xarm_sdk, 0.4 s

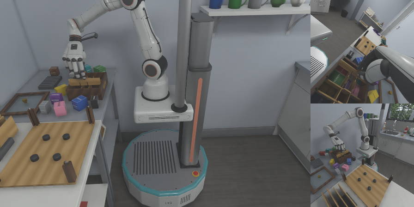R 485 -47 914, 2 9 -100, -5 100 8, 0, tips 22 56 176, 34 76 178, 8 75 178, -14 62 79, -31 60 72. Base. Camera 106 1062 1441, -3 -83 -55, -100 5 -1
arm.set_servo_cartesian([485.0, -46.7, 914.5, 175.2, 1.3, -177.1])
arm.set_gripper_position(0)
arm.move_thumb(21.9, 56.4, 176.2)
arm.move_index(33.8, 76.4, 177.6)
arm.move_middle(8.0, 75.2, 177.6)
arm.move_ring(-14.1, 61.5, 79.4)
arm.move_little(-31.2, 59.7, 72.1)
base.move(0.0, 0.0, 0.0)

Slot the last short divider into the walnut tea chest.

arm.set_servo_cartesian([484.5, -46.3, 904.1, 175.2, 1.3, -177.1])
arm.move_thumb(23.9, 79.4, 168.2)
arm.move_index(31.4, 66.1, 173.1)
arm.move_middle(7.4, 62.4, 170.9)
arm.move_ring(-14.3, 61.9, 79.0)
arm.move_little(-30.2, 58.7, 72.7)
base.move(-0.1, 0.1, 0.0)
